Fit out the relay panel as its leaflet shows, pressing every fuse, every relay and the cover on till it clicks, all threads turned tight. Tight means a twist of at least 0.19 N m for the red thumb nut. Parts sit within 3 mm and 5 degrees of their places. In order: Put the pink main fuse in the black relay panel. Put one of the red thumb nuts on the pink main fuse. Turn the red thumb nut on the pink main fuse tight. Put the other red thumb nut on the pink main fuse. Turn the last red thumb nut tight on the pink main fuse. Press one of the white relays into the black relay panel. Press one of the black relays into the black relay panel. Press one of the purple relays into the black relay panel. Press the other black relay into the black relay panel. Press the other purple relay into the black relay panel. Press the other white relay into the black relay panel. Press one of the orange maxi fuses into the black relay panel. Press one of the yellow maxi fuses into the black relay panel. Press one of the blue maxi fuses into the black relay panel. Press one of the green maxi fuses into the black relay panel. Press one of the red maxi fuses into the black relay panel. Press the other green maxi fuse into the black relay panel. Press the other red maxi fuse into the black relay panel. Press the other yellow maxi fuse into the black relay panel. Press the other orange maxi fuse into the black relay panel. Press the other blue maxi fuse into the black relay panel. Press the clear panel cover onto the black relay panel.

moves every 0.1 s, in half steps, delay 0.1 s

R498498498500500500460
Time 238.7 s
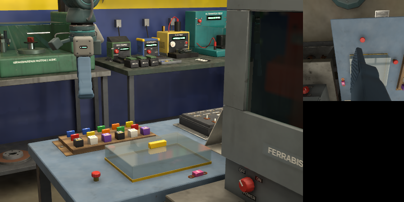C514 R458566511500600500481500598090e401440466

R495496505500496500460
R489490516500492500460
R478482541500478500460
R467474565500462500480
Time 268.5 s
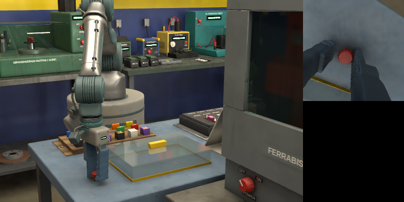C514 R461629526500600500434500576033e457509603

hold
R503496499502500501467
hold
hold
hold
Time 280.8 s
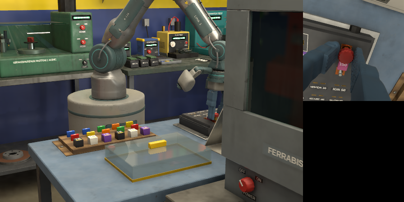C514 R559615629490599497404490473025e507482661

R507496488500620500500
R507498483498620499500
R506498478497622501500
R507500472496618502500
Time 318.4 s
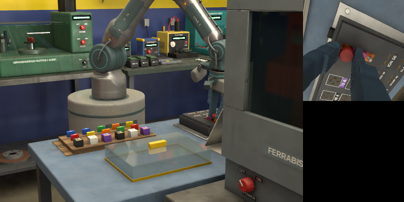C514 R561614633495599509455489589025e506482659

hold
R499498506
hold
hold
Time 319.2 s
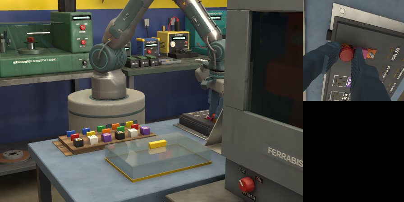C514 R561614633496599510462490592024e506481659

R502498504500528500500
hold
hold
R501498505500502500500
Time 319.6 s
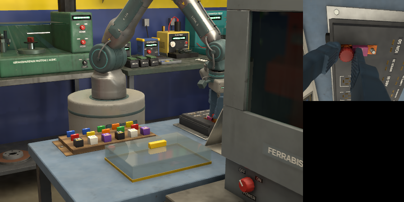C514 R561614633498599510472490596024e505481659

R500498504500500500510
R500498504500500500507
hold
hold
hold
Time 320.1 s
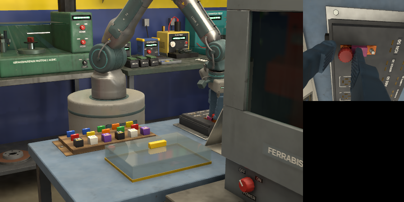C514 R561614633498599510472490596031e505481659

R501490503
R502480504
R502456504
R498436508500500500515
R475436527499506502500
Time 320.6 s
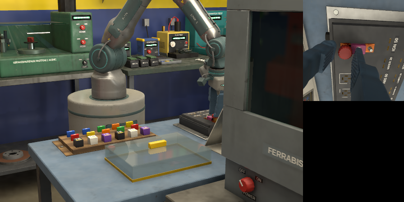C514 R561608633498599510472490596031e501478661

R449454554499512502500
R424478577499518502500
R411492587499524502500
R404502588499528502500
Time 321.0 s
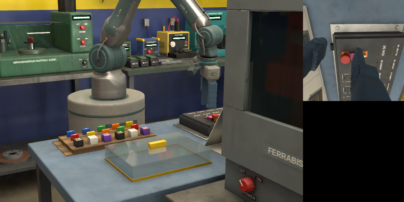C514 R547601626499600509481491598046e489472661

R399504585500530504500
R393506579500532504500
R390506576500534504500
R386506566499536506500
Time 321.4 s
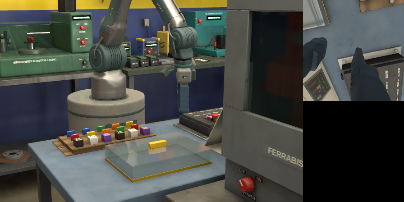C514 R524602613502600507503493600046e478470658

R383506560499536506500
R378506552499536506500
R375506546499534506500
R373506538501534507500
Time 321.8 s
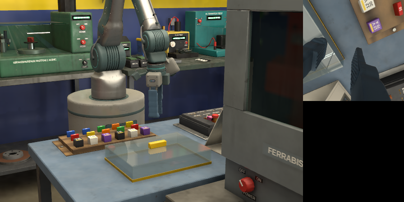C514 R501603600503600504528495596046e469469654

R374510532501532507500
R376524524499530506500
R387540516499526506500
R417556508500520504500
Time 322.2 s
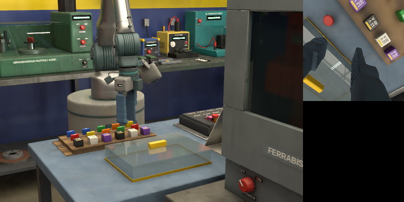C514 R478607588502600501548498588046e462472646

R451562502500514504500
R478552502498508503500
R493534501498504503500
R499516502
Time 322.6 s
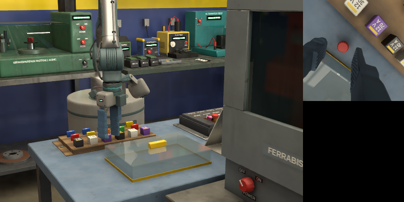C514 R470618583501600500555499583046e461477637

hold
hold
hold
hold
hold
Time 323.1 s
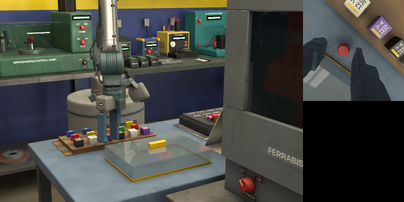C514 R470620583500600500556500583046e461477636

R505498503
hold
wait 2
R499506495500502500489
R496516491500502500487
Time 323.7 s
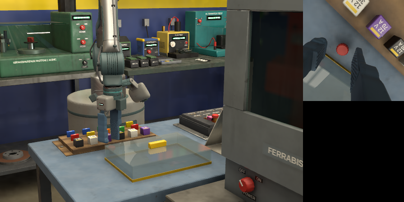C514 R470620583500600500556500583046e461477636

R496528491
R498532496
R500530500
R502522501
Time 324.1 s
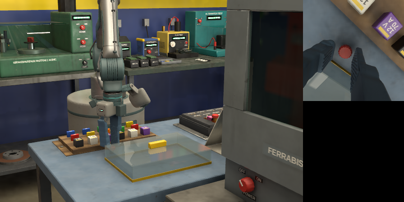C514 R470626581500600500556500583033e462481630

R500510500
hold
R497498501
R499498502500500500467
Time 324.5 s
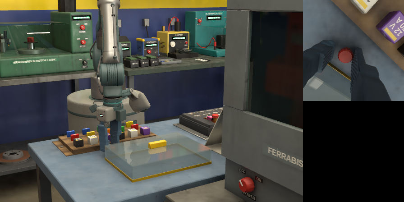C514 R470628581500600500556500583033e462482629

hold
hold
hold
R502496501
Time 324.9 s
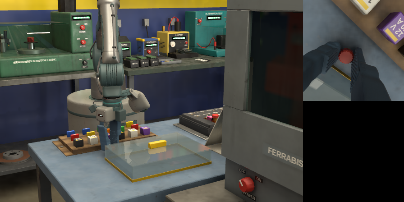C514 R470628581500600500556500583024e462482629

R502488501
R502480501
R502468504
R501462503
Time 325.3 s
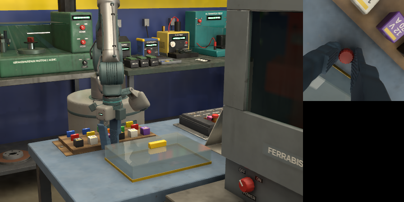C514 R470626581500600500556500583024e462480631

R502466501
R502476501
hold
hold
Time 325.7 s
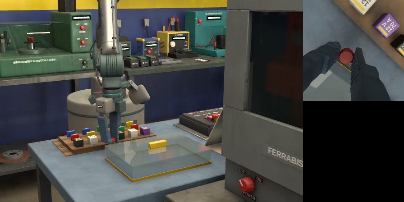C514 R470620581500600500556500583024e461478634

hold
hold
R502482501500494500500
R505462503500484500500
R523432504500466500500
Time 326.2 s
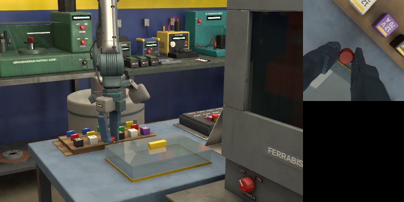C514 R470619580500600500554500584024e461477637

R547418506500448500500
R580428504500430500500
R607454494500418500500
R614478478500414500500
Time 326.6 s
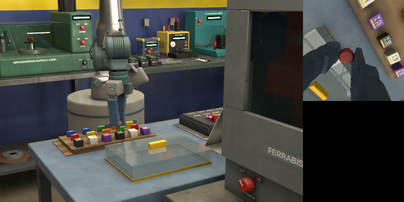C514 R479605587500600499517501599024e464470651

R606490459501412498500
R594498448501412498500
R582500436499410497500
R568500428498410499500
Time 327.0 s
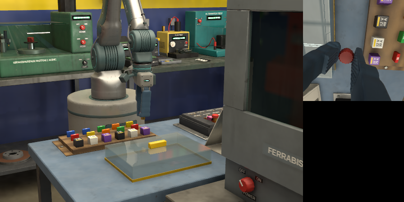C514 R498603600499600499456500590024e470468658

R555498419498412499500
R542498411498412499500
R528498406497412498500
R513498401497410498500
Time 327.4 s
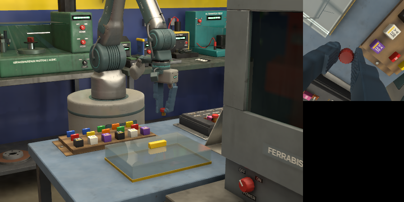C514 R514603611499600499412500547024e476468662

R496498399497410501500
R480500394497412501500
R464500394497412501500
R444502397497412501500
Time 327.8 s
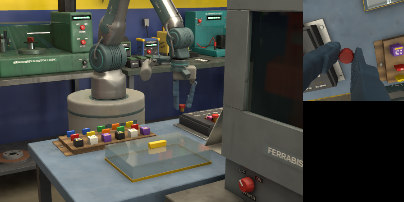C514 R531603623500600500401500486024e483469665

R425506405499416502500
R421518425499430502500
R427528449499448502500
R455534474498466503500
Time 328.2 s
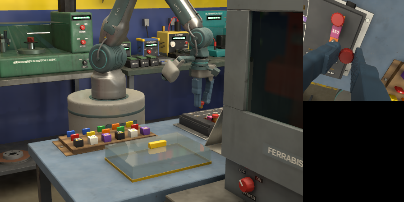C514 R550605636499600499422499437024e494473667

R480530491498482503500
R498518496499492502500
hold
hold
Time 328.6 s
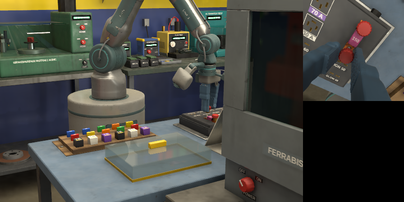C514 R554610638500600501431500428024e498475666

hold
hold
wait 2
R505498499
R507498499
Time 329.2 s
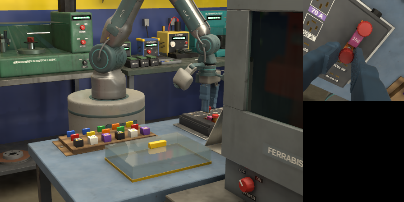C514 R554610639500600500431500428024e498475666

hold
R503496499
hold
hold
R501504498502500501500
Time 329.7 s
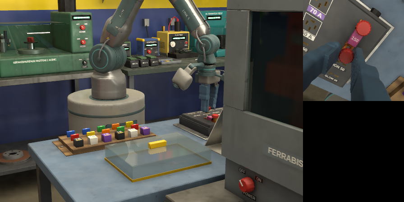C514 R554610638500600500431500428024e498475666

R501512498
R503516499
R503516499
R503514499
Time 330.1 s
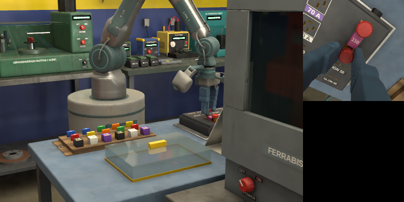C514 R554613638500600500431500428024e499476665

R501514498
hold
hold
R503506495500526500500
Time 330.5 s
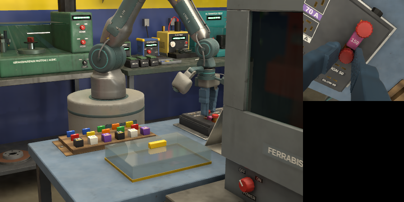C514 R554614638500600500431500428024e500476665

R504502493500554500500
R506500490500584500500
R507500488500602500500
R508500486500612500500
